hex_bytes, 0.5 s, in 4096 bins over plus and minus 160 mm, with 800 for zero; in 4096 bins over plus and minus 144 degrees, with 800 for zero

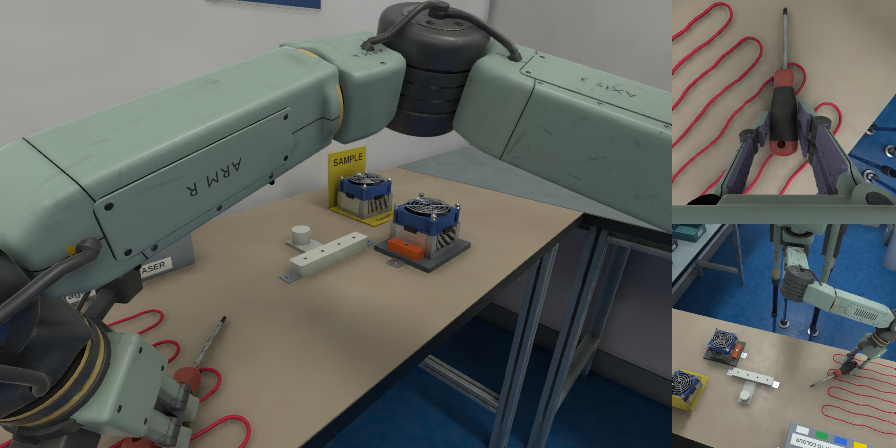R -159 300 252, 4 87 50, 100 0 -7, 35. Base. Camera 1128, 0 40 92, 100 -1 0

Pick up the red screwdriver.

97089D61B8067E37D3CAB800800800
